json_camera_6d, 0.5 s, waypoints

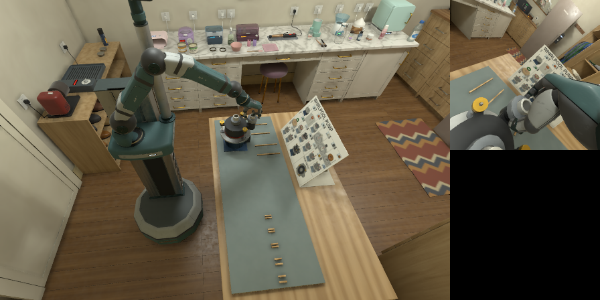R 148 -177 1198, 0 63 78, 98 -16 12, 35, tips 17 13 124, 13 82 125, 6 45 69. Base. Camera 1921, 0 -63 -78
{"arm": {"position": [0.148, -0.177, 1.198], "rotation": [-0.200, -0.763, 0.614, 0.980, -0.158, 0.124], "gripper": 0.035, "thumb": [0.017, 0.013, 0.124], "index": [0.013, 0.082, 0.125], "middle": [0.006, 0.045, 0.069]}, "base": [0.000, 0.000, 0.000]}

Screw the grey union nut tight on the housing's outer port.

{"arm": {"position": [0.148, -0.176, 1.197], "rotation": [-0.200, -0.764, 0.614, 0.980, -0.156, 0.125], "gripper": 0.022, "thumb": [-0.007, 0.023, 0.124], "index": [0.036, 0.072, 0.125], "middle": [0.006, 0.045, 0.068]}, "base": [0.000, 0.000, -0.001]}
